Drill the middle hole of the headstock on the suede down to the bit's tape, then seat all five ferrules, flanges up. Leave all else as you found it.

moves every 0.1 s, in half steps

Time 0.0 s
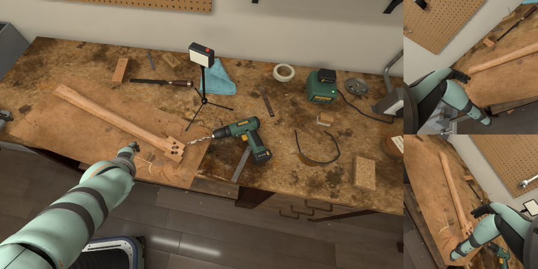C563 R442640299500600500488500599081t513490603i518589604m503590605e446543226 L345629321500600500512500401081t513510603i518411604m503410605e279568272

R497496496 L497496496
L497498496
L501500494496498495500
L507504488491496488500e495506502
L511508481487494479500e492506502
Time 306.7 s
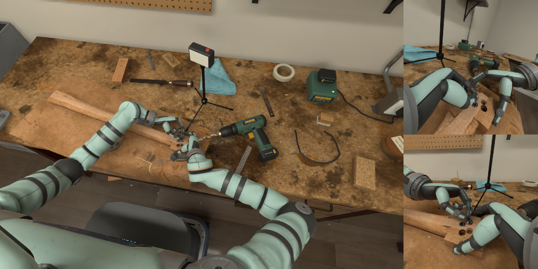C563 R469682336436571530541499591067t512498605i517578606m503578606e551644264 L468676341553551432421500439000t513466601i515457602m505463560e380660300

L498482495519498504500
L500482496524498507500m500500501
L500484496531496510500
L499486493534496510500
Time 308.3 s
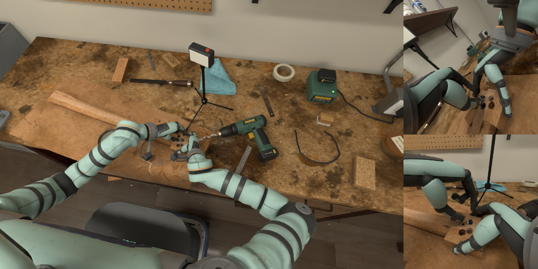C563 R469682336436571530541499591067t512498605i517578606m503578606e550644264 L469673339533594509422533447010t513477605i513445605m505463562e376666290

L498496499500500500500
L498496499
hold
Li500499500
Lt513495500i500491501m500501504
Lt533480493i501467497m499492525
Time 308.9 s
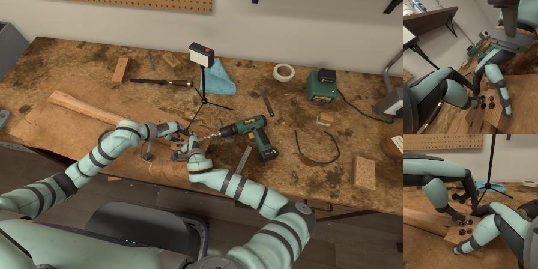C563 R469682336436571530541499591067t512498605i517578606m503578606e550644264 L469673339533594509421533447011t520475605i513439606m505464566e376666291

Lt541464480i504449487m497457542
Lt529453468i506451479m497419525
Lt502452463i508468480m500421499
Lt491469475
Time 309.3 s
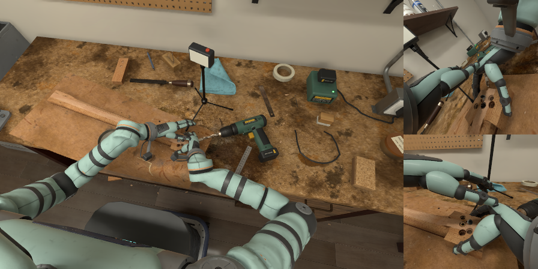C563 R469682336436571530541499591067t512498605i517578606m503578606e551644264 L468673339533594509421533447027t558423570i520385586m503383597e375666291

Lt491485488i503496497
Lt499500500i499505505m500499499
Lt497511508i493530520m499535515
Lt489523511i492558522m500574502
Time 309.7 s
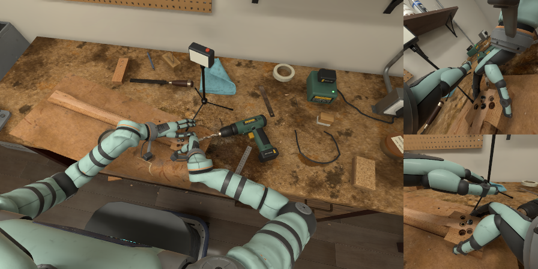C563 R469682336436571530541499591067t512498605i517578606m503578606e551644264 L469673339533594509421533447010t549422570i517400599m503398603e376666291

Lt479533506i496564513m502578471
Lt473536496i500549501m502548461
hold
Lt489513496i500509498
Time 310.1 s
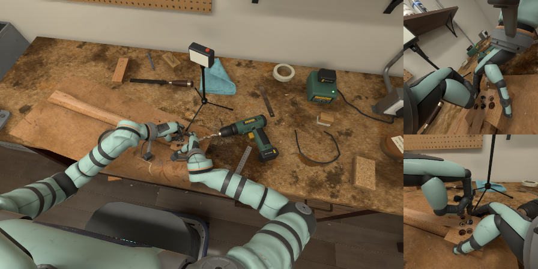C563 R469682336436571530541499591067t512498605i517578606m503578606e551644264 L469673339533594509421533447000t523459570i514457606m505463567e376666291

Lt495504498m500501494
L499498497t499501499i500503499
L500508496t499501499
L502516492t499501499
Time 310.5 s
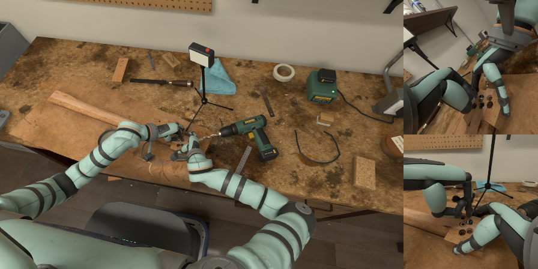C563 R469682336436571530541499591067t512498605i517578606m503578606e551644264 L469675339533594509422533447000t520462569i514459605m505463562e376666290

L505514491t498501499
L505510491
L501506494
L497504498
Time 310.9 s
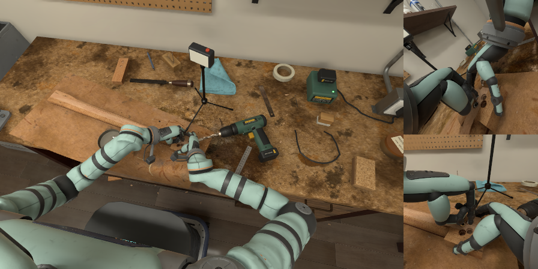C563 R469682336436571530541499591067t512498605i517578606m503578606e550644264 L470677338533594509421533447000t518462568i514460605m505463562e376667288

L494502503
L493500505
L491500509
L490500510
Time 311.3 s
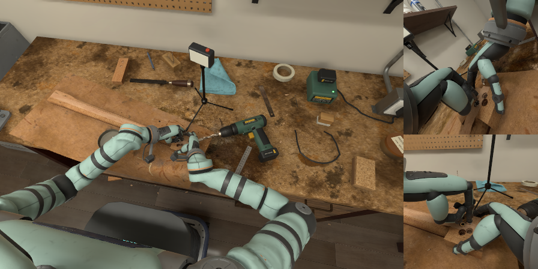C563 R469682336436571530541499591067t512498605i518578606m503578606e550644264 L469677339533594509421533448000t518462568i515461604m505463562e375667289

hold
hold
hold
Rt503525500
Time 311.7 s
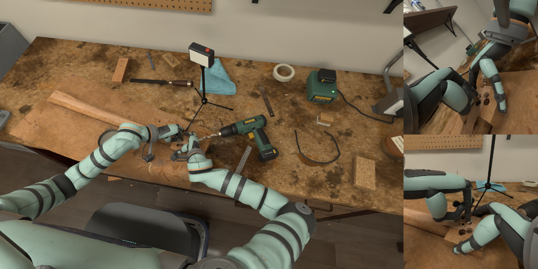C563 R469682336436571530541499591067t512498605i517578606m503578606e550644264 L469677339533594509422533447000t518462568i515461604m505463562e375666289

hold
L494508503
L494510503
L494510503i500498501
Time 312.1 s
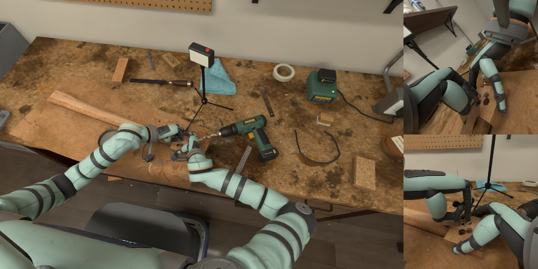C563 R469682336436571529541500591067t513498605i517578606m503578606e550644264 L469677339534594509422533448000t518462568i515461604m505463562e375666289

hold
Li499498501
hold
Li499497501
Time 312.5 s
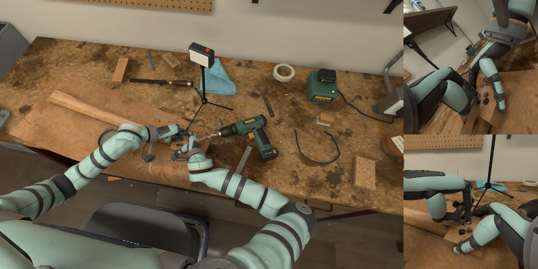C563 R469682336436571529541500591067t513499605i517578606m503578606e550644264 L469677339534594509422533448000t518463568i515461604m505463562e375666289

L491512504i499498501
Rt500525500m501490499 L489512503
Li499498501
hold
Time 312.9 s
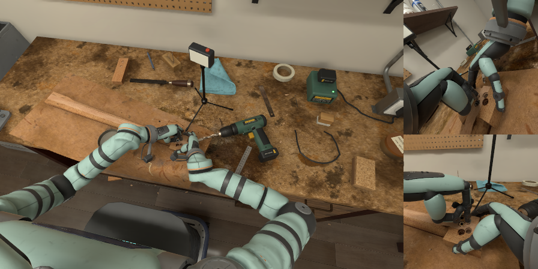C563 R469682336436571529541499591067t513499605i518579606m504579606e550644264 L468677339534594509422533448000t518463568i515460604m505463562e374666289

hold
L495512504
hold
L499504502
L502496501
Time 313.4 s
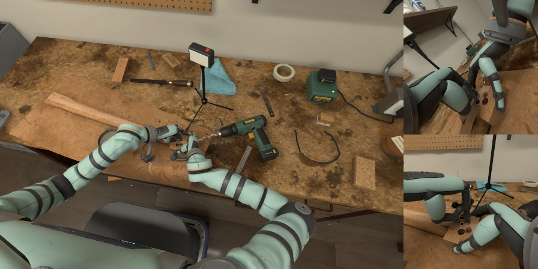C563 R469682336436571530541499591067t513499605i518579606m504579606e550644264 L468677339533594509422533447000t518463568i515461604m505463562e374666289

L502484501i499496501
L500476500
L500480496i499498501
Li500499500
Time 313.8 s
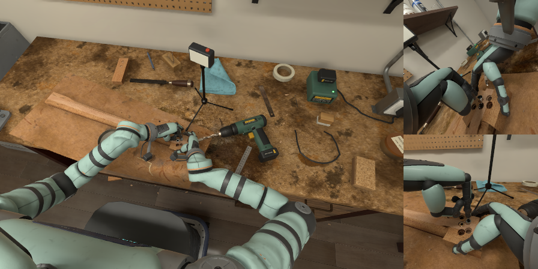C563 R469682336436571530541499591067t513498605i518578606m504578606e550644264 L468674339533594509422533447000t518463568i514459605m505463562e375666290

L499496497i500501500
hold
hold
L501500498509500505500
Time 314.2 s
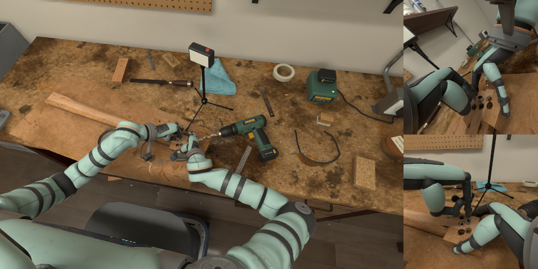C563 R469682336436571530541499591067t513498605i518578606m504578606e550644264 L468674339532594510421533448000t518463568i514460605m505463562e375666290

L502500497515500511500
L503502495516500512500
L503502495517500510500
L500506496510500506500
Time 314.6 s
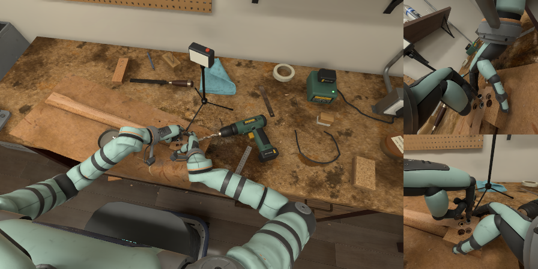C563 R469682336436571530541499591067t513498605i518578606m504578606e550644264 L468675339525594521419532452000t518463568i514460605m505463562e376666289

L500508496
L501508498
L501504498
L500502496
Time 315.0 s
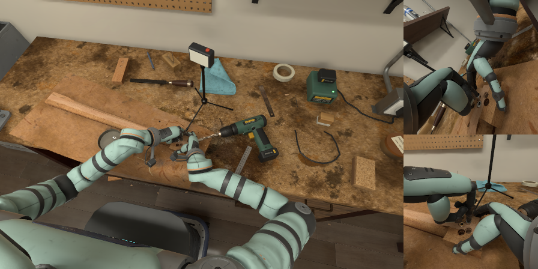C563 R469682336436571529541499591067t514498605i518578606m504578606e550644264 L469677339525594522419533452000t518463568i514459605m505463562e376667289

L501504494
L503504495
L501500494
L498500495
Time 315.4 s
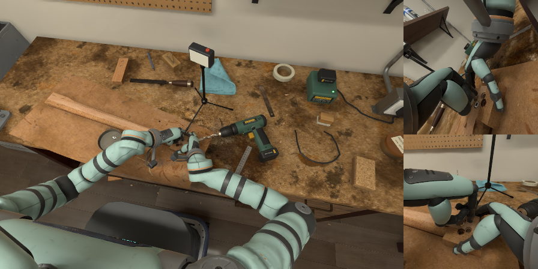C563 R469682336436571529541500591067t512498605i517578606m504578606e550644264 L469678338525594522419532452000t518463568i514459605m505463562e377667288

hold
Rt503525500
Li500502499
L498498499498500499500
L497498501491500492500i500503499
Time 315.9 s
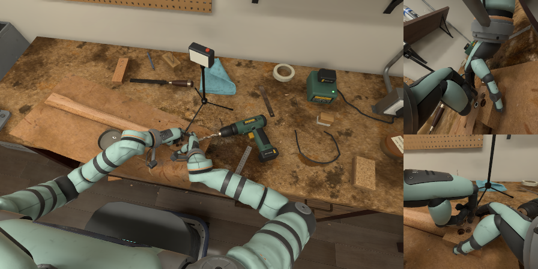C563 R469682336436571529541500591067t512498605i517578606m503578606e550644264 L469678338525595521419532451000t518463568i514459605m505463562e377667288

L494498503482500487500i500502499
L493498505479500484500i500503499
L493498505479500484500i500501500
L493498505479500484500
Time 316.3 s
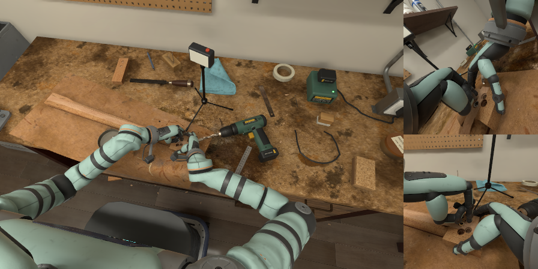C563 R469682336436571529541500591067t512498605i517578606m503578606e550644264 L469678339535593507422534447000t518463568i514460605m505463562e374666289

L493500505478500483500
L493500505478500483500
L493500505479500484500i500502499
L493500505479500484500
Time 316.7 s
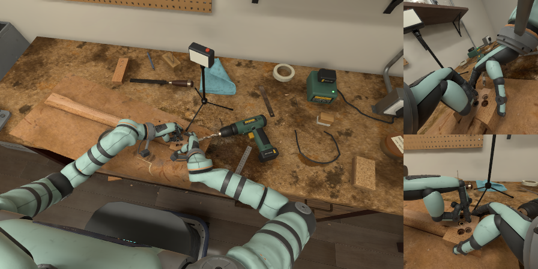C563 R469682336436571529541500591067t512498605i517578606m503578606e550644264 L468678339547588492427534441000t518463568i515460604m505463562e371665290

L493500505479500484500i500501500
L494500503487500490500i500501500
Li500499500
hold
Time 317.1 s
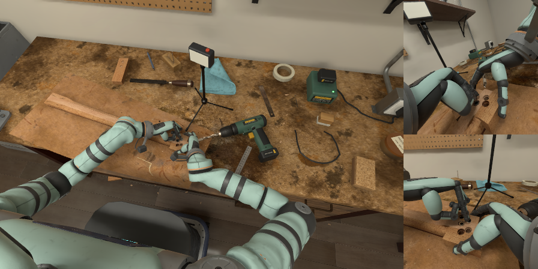C563 R469682336436571529541500591067t512498605i517578606m503578606e550644264 L468678340553583484429533438000t518463568i515462604m505463562e370665291

hold
hold
L497500501
hold
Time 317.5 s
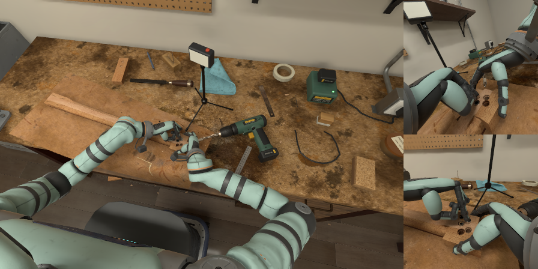C563 R469682336436571529541500591067t512498605i517578606m503578606e550644264 L468678340553583484429533438000t518463568i515462604m505463562e370665291

L496500503
hold
hold
hold
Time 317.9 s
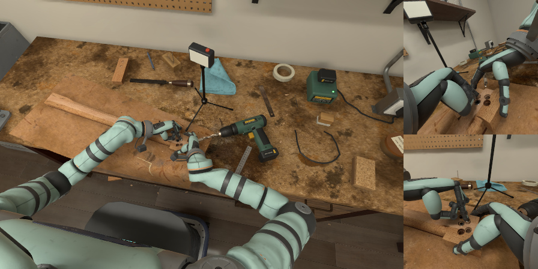C563 R469682336436571529541500591067t512498605i517578606m503578606e550644264 L467678340554583484429533438000t518463568i515463604m505463562e370665291

L501502498i499497501
L501504498
Rt504525500i500481500m499490500 L501504498i499496501
hold
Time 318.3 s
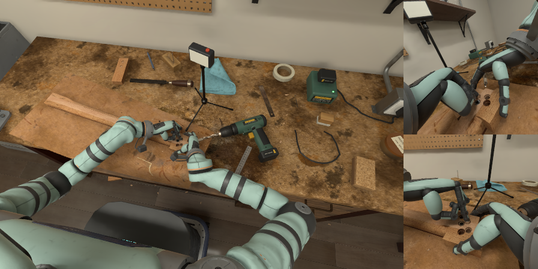C563 R469682336436571529541500591067t512498605i517578606m503578606e550644264 L468678340554583484429534438000t518463568i515463604m505463562e370665291

hold
L501504498509500508500i498493502
L504502497520500513500i498492502
L505502496522500517500
